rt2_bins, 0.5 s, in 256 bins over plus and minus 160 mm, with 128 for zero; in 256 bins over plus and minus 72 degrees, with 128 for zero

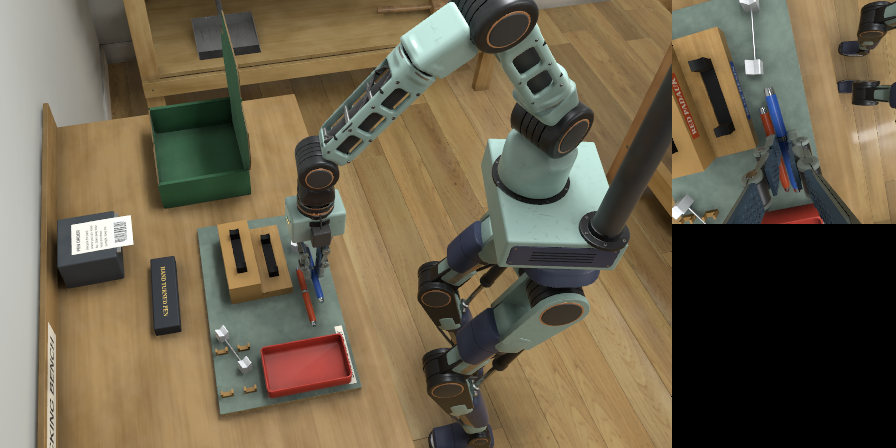R 445 159 73, 1 0 -100, -96 -27 -1, 12. Base. Camera 427 920 1118, -2 -64 -77, -100 -1 3

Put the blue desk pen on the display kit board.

0 114 136 116 128 128 128 240 128 128 128
